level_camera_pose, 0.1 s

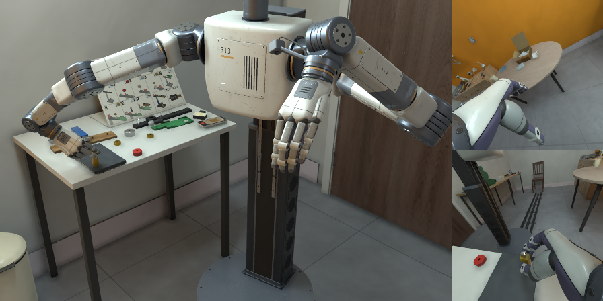R -474 767 1534, 53 72 45, 62 3 -78, 16, tips 16 30 124, 25 60 126, 8 61 125, -10 43 56, -22 42 51. L 124 407 817, 0 100 0, 54 0 84, 96, tips 15 12 123, 21 -106 124, 4 -106 125, -13 -107 122, -28 -104 102. Base. Camera 841, 0 45 90, 100 0 0
R381692634553572545562503422016t500500500i500500500m500500500r500500500l500500500 L531602454500600500554500584096t500500500i500500500m500500500r500500500l500500500 B500500500

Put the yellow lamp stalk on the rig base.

R381692633553572545563503422022t500498500i499504500m499503500r500498506l501498505
